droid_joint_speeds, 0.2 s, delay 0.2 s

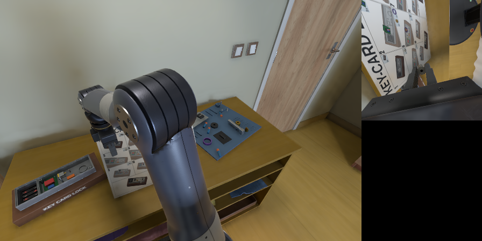R joints -10 27 79 1 73 103, 505 82 240, 0 1 -100, -100 4 0, 21. Torso joints 478. Base. Camera 11 103 734, 64 -42 -64, -55 -83 0

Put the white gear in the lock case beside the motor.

[0.00, 0.00, 0.00, 0.00, 0.00, 0.00, 0.89, 0.000, 0.040, 0.221, 0.00]
